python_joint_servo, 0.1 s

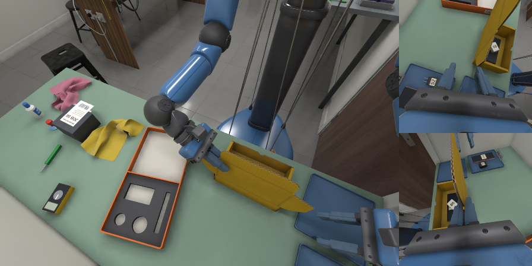R joints 1 22 74 55 -91 97, 584 -42 170, 6 82 -57, 100 -7 0, 6. L joints 16 33 62 41 -99 87, 628 222 161, 8 -65 -76, -99 -13 1, 46. Torso joints 759. Base. Camera 776 7 650, -45 -28 -85, -44 90 -6
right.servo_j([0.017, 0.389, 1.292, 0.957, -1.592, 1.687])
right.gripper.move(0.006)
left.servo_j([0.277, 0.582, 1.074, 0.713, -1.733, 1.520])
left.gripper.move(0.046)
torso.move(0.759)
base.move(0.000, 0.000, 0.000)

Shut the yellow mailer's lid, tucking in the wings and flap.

right.servo_j([0.017, 0.384, 1.300, 0.957, -1.591, 1.689])
right.gripper.move(0.000)
left.servo_j([0.242, 0.617, 1.011, 0.725, -1.700, 1.506])
